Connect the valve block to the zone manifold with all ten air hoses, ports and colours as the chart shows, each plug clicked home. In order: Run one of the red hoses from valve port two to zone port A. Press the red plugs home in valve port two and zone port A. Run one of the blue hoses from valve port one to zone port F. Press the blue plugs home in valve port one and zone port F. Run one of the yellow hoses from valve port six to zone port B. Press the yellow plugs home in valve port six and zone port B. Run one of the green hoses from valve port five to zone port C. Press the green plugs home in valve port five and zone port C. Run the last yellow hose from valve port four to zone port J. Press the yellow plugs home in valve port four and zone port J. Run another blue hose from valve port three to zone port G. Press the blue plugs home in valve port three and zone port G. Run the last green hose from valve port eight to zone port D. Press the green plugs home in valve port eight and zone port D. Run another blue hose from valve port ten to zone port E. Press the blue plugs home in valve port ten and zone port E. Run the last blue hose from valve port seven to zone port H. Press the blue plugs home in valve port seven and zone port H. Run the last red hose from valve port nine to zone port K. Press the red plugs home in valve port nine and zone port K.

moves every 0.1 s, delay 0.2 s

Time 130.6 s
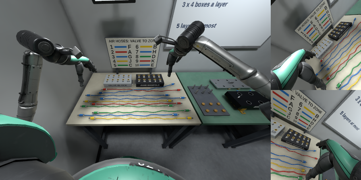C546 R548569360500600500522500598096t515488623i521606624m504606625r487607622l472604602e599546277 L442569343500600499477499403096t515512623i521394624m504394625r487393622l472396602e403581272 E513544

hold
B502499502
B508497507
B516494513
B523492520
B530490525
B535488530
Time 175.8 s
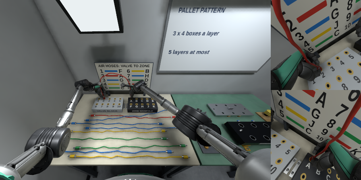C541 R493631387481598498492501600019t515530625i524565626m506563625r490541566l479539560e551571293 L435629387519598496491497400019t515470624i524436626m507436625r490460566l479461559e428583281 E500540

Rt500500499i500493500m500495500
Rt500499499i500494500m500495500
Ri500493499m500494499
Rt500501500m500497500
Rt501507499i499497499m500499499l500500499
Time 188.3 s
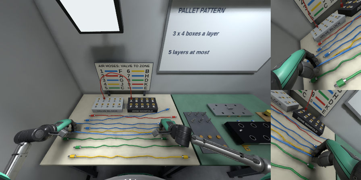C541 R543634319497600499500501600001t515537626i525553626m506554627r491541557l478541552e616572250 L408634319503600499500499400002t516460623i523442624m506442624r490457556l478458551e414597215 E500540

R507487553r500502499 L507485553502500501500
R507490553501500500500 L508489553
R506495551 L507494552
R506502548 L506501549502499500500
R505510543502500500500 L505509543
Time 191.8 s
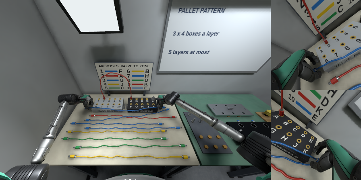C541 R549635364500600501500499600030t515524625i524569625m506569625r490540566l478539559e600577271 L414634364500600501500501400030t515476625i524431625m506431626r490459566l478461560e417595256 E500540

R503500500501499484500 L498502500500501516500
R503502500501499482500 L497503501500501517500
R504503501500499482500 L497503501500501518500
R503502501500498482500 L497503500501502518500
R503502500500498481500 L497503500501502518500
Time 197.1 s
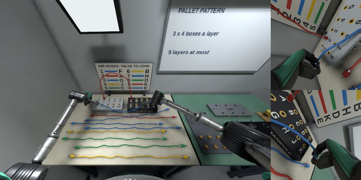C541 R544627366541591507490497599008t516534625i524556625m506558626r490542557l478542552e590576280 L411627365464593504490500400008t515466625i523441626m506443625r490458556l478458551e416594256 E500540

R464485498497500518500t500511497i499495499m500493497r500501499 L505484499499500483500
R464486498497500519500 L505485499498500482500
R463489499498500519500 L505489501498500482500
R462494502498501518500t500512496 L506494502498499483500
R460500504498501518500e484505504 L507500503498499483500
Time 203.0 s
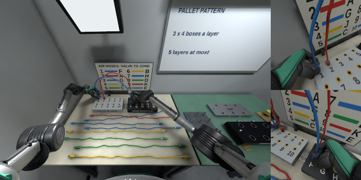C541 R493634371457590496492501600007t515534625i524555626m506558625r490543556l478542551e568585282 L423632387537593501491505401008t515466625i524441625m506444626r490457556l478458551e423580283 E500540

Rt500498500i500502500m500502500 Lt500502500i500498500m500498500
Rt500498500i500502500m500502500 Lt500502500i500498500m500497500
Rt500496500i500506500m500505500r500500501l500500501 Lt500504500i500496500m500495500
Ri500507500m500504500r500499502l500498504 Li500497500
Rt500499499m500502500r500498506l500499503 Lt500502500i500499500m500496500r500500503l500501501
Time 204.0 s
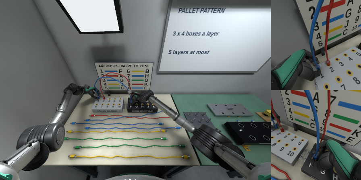C541 R493634371459591496492501600019t516530624i524564626m506564625r490541562l478540557e568585282 L423633387535594500491504401019t515471625i524437625m506436626r490459562l478460555e423580282 E500540

R498491500501500487500r500500502l501500501 L502492499499500509500l500500502
R499489501501500487500r500500502l501500501 L502490500499500509500r500500502
R499490501501500489500r500500502 L501492500499499508500r500500502l500500502
R499494501501500493500 L501495500499499505500
Rr500499501l500499501 Lr500501501
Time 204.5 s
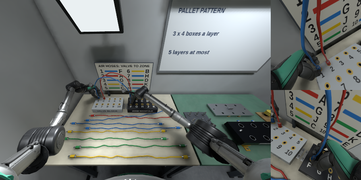C541 R493630372479598497492501600019t516530624i524564626m506564625r490541565l479540559e564581286 L424629387521598498491500400019t515470625i524436625m506436626r490459565l478460558e424582281 E500540

hold
hold
Ll501501501
hold
hold
L499500499
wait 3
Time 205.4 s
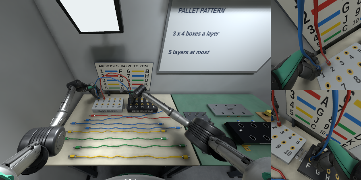C541 R493630372481598498492501600019t516530624i524564626m506564625r490540566l478539560e563581286 L424629386519598498491499400019t515470625i524436625m506436626r490460566l479461560e424582281 E500540

Rt499504500i500493499m500495500 Lt500493499i500505500m500506499
hold
Rm500495500 Lm500505500
Rt500498500i500495500m500495500 Lt500496500i500505500m500504500
Rm500495500 Li500505500m500504500
Ri500496500m500495500 Lt500497500i500505500m500501500
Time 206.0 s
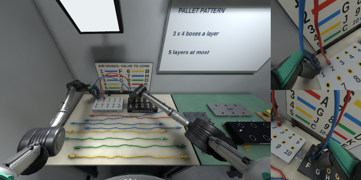C541 R493630372481598498492501600010t515533624i524557625m507558625r490540566l478539560e563581286 L424629386519598498491500400007t515464624i524441625m507441625r490460566l479461560e424582281 E500540

Ri500495500m500501500 Lt500501500i500505500
Rt501506499i499498499m500498499 Lt500498499i499502499m500502499
Rt501512497i498497498m499496497r500500497l501500498 Lt500491497i499503498m499505498r500500499l500500499
Rt501508499i499499499m499496499 Lt501486496i498504498m499507498r500500497l501500497
Rt500506499r500500497l501500497 Lt501487496m499507497
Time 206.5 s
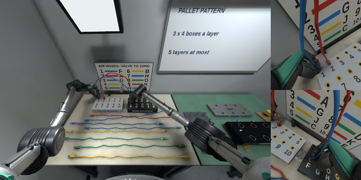C541 R493630372481598498492501600006t515533624i523552625m506555625r490540565l479539559e563581286 L424629386519598498491500400004t515463624i524446625m506442625r490460566l479461560e424582281 E500540

Rm500496499r500500497l500500497 Lr500500497
Ri499497499m500495498 Lt502488496i499506498m500508496r500500497l501500497
Rt500506499r500501498l500501498 Lt502487496
Lr500500497
Rl500501499 Lr500500497l500500498
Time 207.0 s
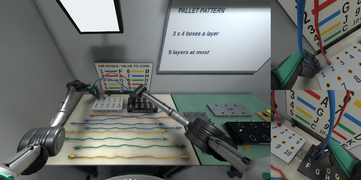C541 R493630372481598498492501600005t515533624i523552625m506554625r490540561l479539555e563581286 L424629386519598498491500400002t515462624i524447625m506442626r490460561l480461555e424582281 E500540

Rt500506498 L501500500t502486495i498506498m500509496l500500498
Lr500499497l500499498
Rl500500501 Lt502484494i498507497m499510496
Lt501488496i499506498m499509497l500499499
Rr500500501 Lt502487495m499509496r499499499l500499499
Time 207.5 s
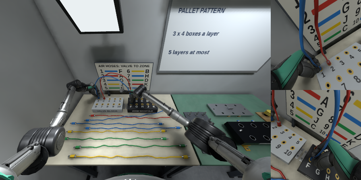C541 R493630372481598498492501600005t515533624i523551625m506554625r490541560l478540555e563581286 L424629386519598498491500400002t515461624i523446625m507442626r491459557l479460552e424582281 E500540

Lt502485494i499507497m500510495
Lt502483494i498508497m500511495r499499499l500499499
Li498507497r500498499
Ll500499500
R500503500 L500503499
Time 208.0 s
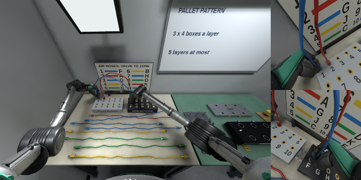C541 R493630372481598498492501600005t515533624i523551625m506554625r490541561l478540555e563581286 L424629387519598498491500400001t514461624i524447625m507442626r490458556l478459551e424582281 E500540

R500508500t499506498i500499500 L500508499
R500511499 L501512499
R500513499 L501515498499501500500
R500514499 L501516497
R500515499 L501516497
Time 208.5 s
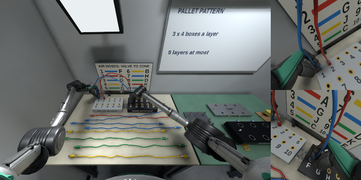C540 R493631373481598499492500600005t515533624i523551625m506554625r490541561l478540555e562581287 L423630388519598500491502400001t514460624i524447625m507441626r490457556l478458551e423582282 E500540

R500515498t500507499i500499500 L501516497
R501515498 L500515497
R501516498 L500513497
R501516499 L500513498
R501516500
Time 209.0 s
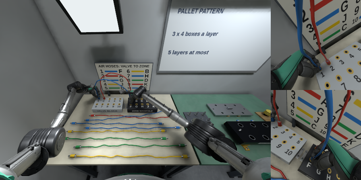C540 R492631372480598499492499600005t516533624i523551625m506554625r490541561l478540555e563582287 L423631387519598500491502400001t514460624i524447625m507441626r490457556l478458551e423583281 E500540

L500514499
R501516501
hold
hold
R501516500
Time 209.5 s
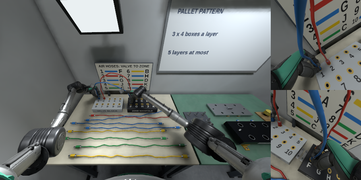C540 R492631373480598499492499600005t516533624i523551625m506554625r490541561l478540555e562582287 L424631388519598501491502400001t514460624i524447625m507441626r490457556l478458551e423582282 E500540

hold
hold
hold
hold
hold
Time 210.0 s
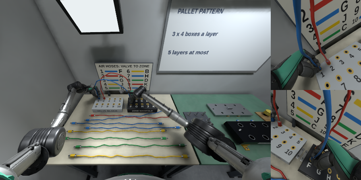C540 R492631373480598499492499600005t516533624i523551625m506554625r490541561l478540555e562582287 L424631388519598500491502400001t514460624i524447625m507441626r490457556l478458551e424582282 E500540

hold
hold
hold
hold
hold
hold
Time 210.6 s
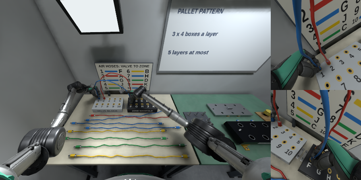C540 R492631373480598499492499600005t516533624i523551625m506554625r490541561l478540555e562582287 L424631388519598500491502400001t514460624i524447625m507441626r490457556l478458551e424582282 E500540

hold
R501515500
R501511500
R500508501
R500511501
R499514501
R499515501499500499500
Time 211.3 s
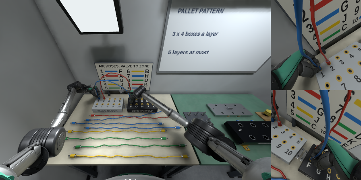C540 R492631373480598499492500600005t516533624i523551625m506554625r490541561l478540555e562581287 L424631387519598500491502400001t514460624i524447625m507441626r490457556l478458551e423582281 E500540

hold
hold
hold
R501512501t500504499m500498499 L500511500t502486495i498506498m499511496r500500501
R501509501t500501500i500500501m500499500 L500508500496500500500t502495497i499499499m499505497r500501502l501502502
R501506501t500499500i500501500m500501500 L499504501t501506500i500492500m499498499r500501505l501502506
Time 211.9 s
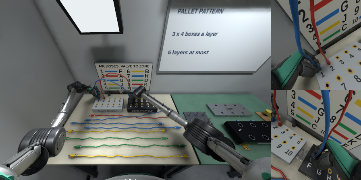C540 R492631373481598499492500600005t516533624i523551625m506554625r490541561l478540555e562581287 L424631387519598500491502400001t514460624i524447625m507441626r490457556l478458551e424582282 E500540

R501503501499500499500t500498500i500502500m500502500 L499500501497500500500t501510500i500489500m499496499r500502505l501502508
R502501500t500498500i501506501m500503500 L499496502497500500500t501511501i501489501m500495500
R502498500t500497500i500505500m500503500 L500493503t500507501i500494501r500500502
Rt499495500i501512500m500507500r500500502l500500501 L500495501t500502500i500499500m500499500r500500502l500500501
R500498500i500510499l500500502
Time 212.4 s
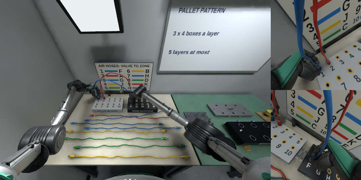C541 R493630372482598497492501600011t516530624i524555626m506557625r490541561l478540555e563581286 L424630387519598495491497400020t515471624i524435625m506436625r490459562l479461559e424580282 E500540

Rt499499500i500507500m500505500r500499503 Lt500499500r500500502
Rt500503500r500500502l500500502 Lr500500502
Rr500500502
Rr500500502 Lr500501501
Rl501500501 Lr500501501
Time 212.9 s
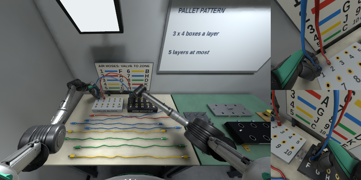C541 R493630372482598498492501600020t515529624i524564625m506564625r490540564l478540558e563581286 L424629387519598495491497400019t515470624i524436625m506436625r490459565l479461559e424580282 E500540

Rt500502500i500498500m500499500l501499501
Rt500505500i500496500m500496500l501499501
Ri500496500
Rt499505500i500495500m500496500
Rt499499500i500495500m500496500
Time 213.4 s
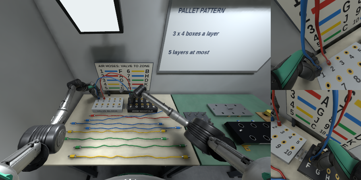C541 R493630372482598498492501600013t516533625i524560625m506561625r490540566l479539559e563581286 L424629387519598495491497400019t515470624i524436625m506436625r490460566l479461559e424580282 E500540

Ri500495500m500496500
Ri500495500m500496500
Ri500495500m500495500
Rt500504499i500499500m500499500
Rt501510498i499498499m500499499r500500499l500500499
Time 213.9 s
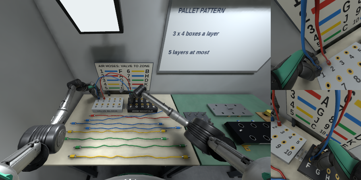C541 R493630372482598498492501600008t515531625i524553626m506555625r490540566l479539559e563581286 L424629387519598495491497400019t515470624i524436625m506436625r490460566l479461559e424580282 E500540

Rr500500497l500500498 L500499500
Rt501509498i499497499m500497499
Rt500507498m500495498r500500497l500501498
Rl500501498
Rr500501498
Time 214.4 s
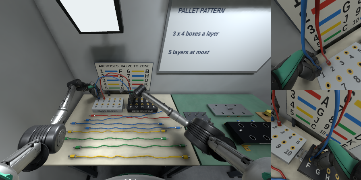C541 R493630372482598498492501600005t515535624i523553625m506556625r490540563l479540557e563581286 L424629387519598495491497400019t515470624i524436625m506436625r490460566l479461559e424580282 E500540

Rl500500498
R500505499
R500510499
R500513499l501500500
R500515498
R501515497
R501515497 L500502502
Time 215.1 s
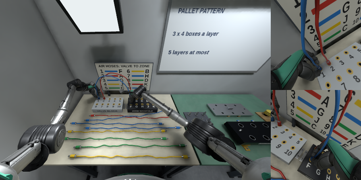C540 R492631373481598498492500600005t516534624i523552625m506555625r490541561l479540555e562582287 L424629387519598496491497400019t515470624i524436625m506436625r490460566l479461559e424580283 E500540

R501512497
R501513496
hold
R501513497
R501513498
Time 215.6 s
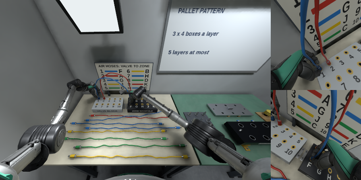C540 R492632372481598499492500600005t516535624i523553625m506556625r490541561l479540555e562582286 L424629387519598496491497400019t515470624i524436625m506436625r490460566l479461559e424580283 E500540

R501513499
hold
hold
hold
hold
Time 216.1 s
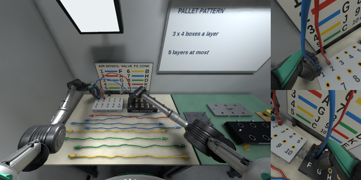C540 R492632372481598499492500600005t516534624i523553625m506556625r490541561l479540555e562582286 L424629387519598496491497400019t515470624i524436625m506436625r490460566l479461559e424580283 E500540

hold
R501508498m500496499
R501503499
R500499499r499501499
R500495499r499501498l500501499e503496503
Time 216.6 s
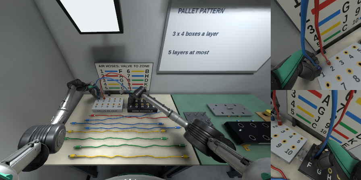C540 R493632372481598498492500600005t516535624i523553625m507556625r490541561l479540555e562582286 L424629387519598496491497400019t515470624i524436625m506436625r490460566l479461559e424580283 E500540

R500495499
Rt500505499i500498499m499497499r500500498
R500497500t500504499r500500499
hold
Rr500500501
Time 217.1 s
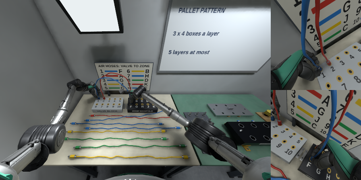C541 R493631371482598498492501600004t515536624i523553625m506556626r490542559l479541554e563581286 L424629387519598495491497400019t515470624i524436625m506436625r490460566l479461559e424580282 E500540

Rl500499501
hold
R500498500
hold
Rr500500501
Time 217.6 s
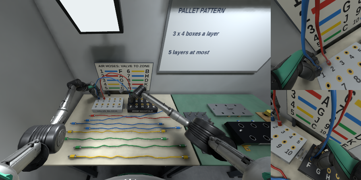C541 R493630371482598498492501600002t515536624i524552625m506555625r490542560l478540555e563581286 L424629387519598495491497400019t515470624i524436625m506436625r490460566l479461559e424580282 E500540

Rt501502500
Rl501500501
hold
hold
Rt500503499
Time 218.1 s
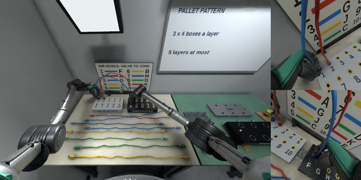C541 R493630371482598498492501600001t515537624i524552625m506554625r490541561l479540555e563581286 L424629387519598495491497400019t515470624i524436625m506436625r490460566l479461559e424580282 E500540

Lt500499500
R502499500t500502499i500501500 L498498500i500501500
R505497500t500498500i500505501m500504500r500500502l500500502 L496497500
R509493500t500494500i500509500m501508500r500498503 L492493500
R514489500500500499500t500493501i500509500m501509501r500498504 L489489500500500501500
R514488495500500498500i500508500r500499503l500500502 L487487494500500502500
R512488488500500497500i500504500 L488487483500500503500
